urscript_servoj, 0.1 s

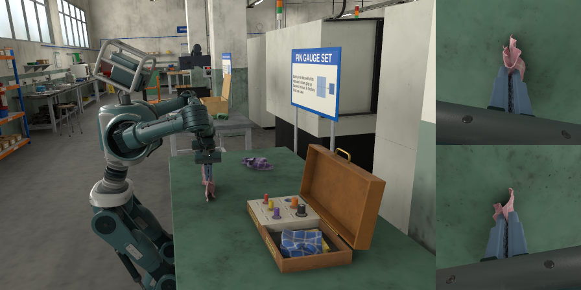R joints 112 36 -118 123 -81 68 -11, 353 -120 116, -3 0 -100, -100 -3 3, 3. L joints 103 33 -107 120 -84 76 -5, 355 94 117, -2 1 -100, 100 1 -2, 3. Torso joints 367. Base. Camera 225 -1511 634, 12 96 -26, 99 -14 -5
servoj([1.9520, 0.6203, -2.0571, 2.1412, -1.4082, 1.1955, -0.1935]) # right
rq_move(249) # right
servoj([1.8000, 0.5713, -1.8760, 2.0962, -1.4678, 1.3294, -0.0797]) # left
rq_move(248) # left
set_torso([0.367])
set_base([0.000, 0.000, 0.0000])

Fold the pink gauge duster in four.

servoj([1.9227, 0.5988, -2.0570, 2.0665, -1.3928, 1.2034, -0.2478]) # right
rq_move(255) # right
servoj([1.7788, 0.5563, -1.8866, 2.0199, -1.4525, 1.3285, -0.1443]) # left
rq_move(254) # left
